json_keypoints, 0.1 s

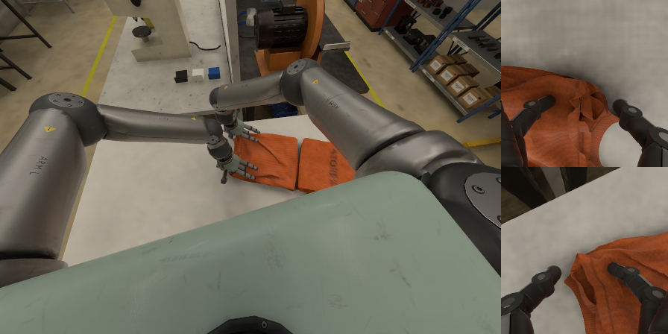R 647 -114 35, 27 -23 -94, -50 -86 7, 55, tips 0 -38 145, 23 102 129, 0 35 147, -23 103 129. L 454 -39 30, 5 -14 -99, 48 87 -10, 69, tips 0 44 145, 23 -101 131, 0 -43 147, -23 -103 129. Base. Camera 117 -18 736, 42 -13 -90, -29 -96 0
{"right": {"points": [614.5, -86.4, 147.7, 665.5, -81.1, 32.9, 627.9, -146.2, 37.9], "thumb": [0.0, -37.6, 145.1], "index": [23.0, 102.5, 128.9], "middle": [0.0, 35.5, 146.5], "ring": [-23.0, 102.9, 128.8]}, "left": {"points": [448.2, -22.2, 148.9, 475.6, -0.3, 25.8, 432.8, -77.8, 34.6], "thumb": [0.0, 43.9, 145.0], "index": [23.0, -101.1, 130.6], "middle": [0.0, -42.7, 146.6], "ring": [-23.0, -102.8, 129.0]}, "base": [0.0, 0.0, 0.000]}

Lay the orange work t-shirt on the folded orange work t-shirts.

{"right": {"points": [614.8, -86.3, 145.6, 666.0, -80.7, 30.8, 628.1, -146.1, 35.7], "thumb": [0.0, -38.3, 145.3], "index": [23.0, 102.8, 128.6], "middle": [0.0, 35.9, 146.6], "ring": [-23.0, 102.6, 128.2]}, "left": {"points": [448.6, -21.7, 147.2, 476.3, 0.7, 24.1, 433.1, -77.6, 32.9], "index": [23.0, -103.5, 129.0], "middle": [0.0, -42.4, 146.7], "ring": [-23.0, -103.0, 128.9]}}
